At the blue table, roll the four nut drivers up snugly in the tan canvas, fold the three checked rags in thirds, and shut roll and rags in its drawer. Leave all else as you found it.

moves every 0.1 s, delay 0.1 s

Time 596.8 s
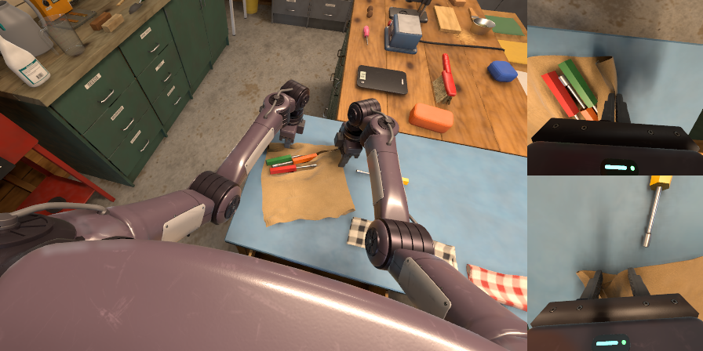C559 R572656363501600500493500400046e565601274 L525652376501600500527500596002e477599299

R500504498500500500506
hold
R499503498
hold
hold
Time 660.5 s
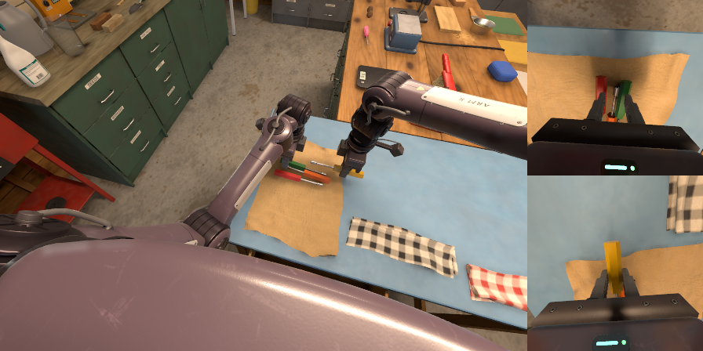C559 R565643342500600500468499405024e602546283 L522645355500600500532500595034e471612282

R470498503 L491498517
R471498503 L491498517
R471500502 L492499517
R473501502501500500500 L494500518501499500503
R482503501 L497502522
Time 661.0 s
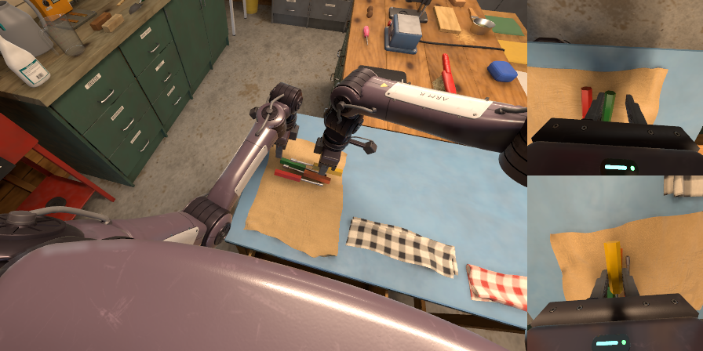C559 R549643344500600500468500405024e592547289 L518645365500600500531500595041e472609288

R492505499 L500505525
R498506499 L504507526
R500506499 L506508525500500500503
R500506499 L507508524
R499506498 L506508522
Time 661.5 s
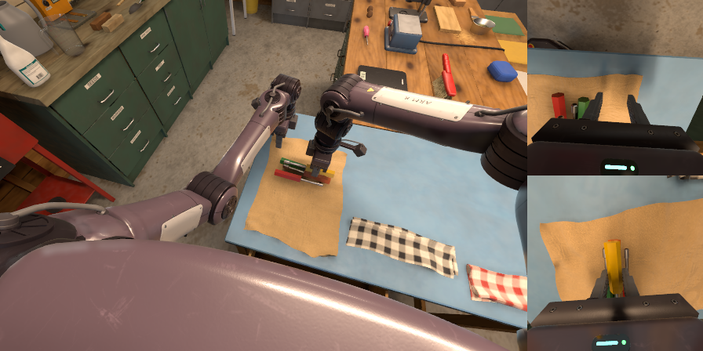C559 R545646345500600500468500405024e589549291 L519649380500600499531501595044e475600299

R499504498 L503504513
hold
hold
hold
hold
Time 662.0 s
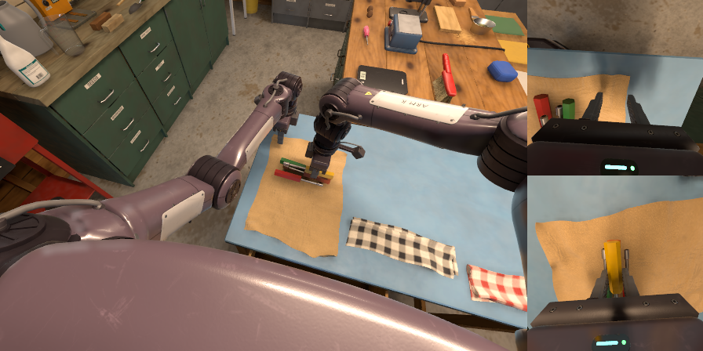C559 R545648344500600500468500405024e589550291 L521651385500600500531500595044e477594304

hold
R500499499
hold
hold
R501499498
hold
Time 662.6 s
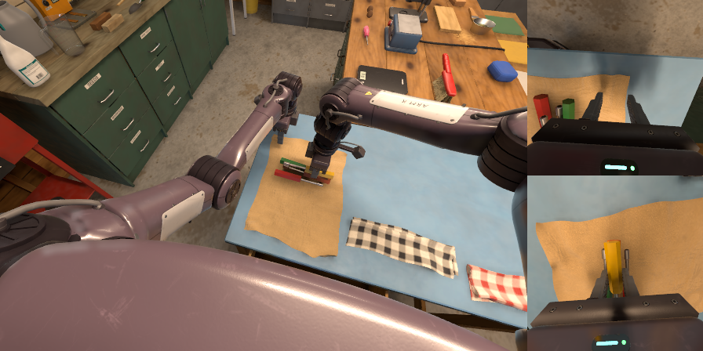C559 R545648344500600500468500405024e589550291 L521651385500600500531500595044e477594304

hold
hold
R499500499
R499502499
R500502498
R500502498
